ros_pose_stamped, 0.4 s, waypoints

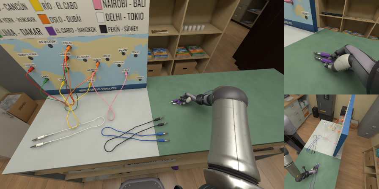R 555 -307 11, -4 69 -72, 100 6 0, 3, tips 14 27 104, 14 49 105, 5 37 57, -8 34 51. Base. Head -6 49. Camera 128 -10 609, 66 -6 -75, -10 -99 0
pose: {position: {x: 0.5552, y: -0.3068, z: 0.0107}, orientation: {x: -0.636, y: -0.677, z: -0.255, w: 0.270}}
gripper: {position: 0.0033}
thumb: {thumb_x: 0.0139, thumb_y: 0.0270, thumb_z: 0.1043}
index: {index_x: 0.0139, index_y: 0.0491, index_z: 0.1054}
middle: {middle_x: 0.0055, middle_y: 0.0368, middle_z: 0.0575}
ring: {ring_x: -0.0084, ring_y: 0.0338, ring_z: 0.0513}
base: {forward: 0.0000, left: 0.0000, turn_left: 0.000}
head: {pan: -0.100, tilt: 0.850}

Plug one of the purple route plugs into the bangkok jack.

pose: {position: {x: 0.5562, y: -0.3067, z: 0.0237}, orientation: {x: -0.636, y: -0.677, z: -0.255, w: 0.270}}
gripper: {position: 0.0000}
thumb: {thumb_x: 0.0139, thumb_y: 0.0410, thumb_z: 0.0998}
index: {index_x: 0.0161, index_y: 0.0358, index_z: 0.0999}
middle: {middle_x: 0.0055, middle_y: 0.0378, middle_z: 0.0530}
ring: {ring_x: -0.0083, ring_y: 0.0348, ring_z: 0.0477}
base: {forward: 0.0000, left: 0.0006, turn_left: 0.000}
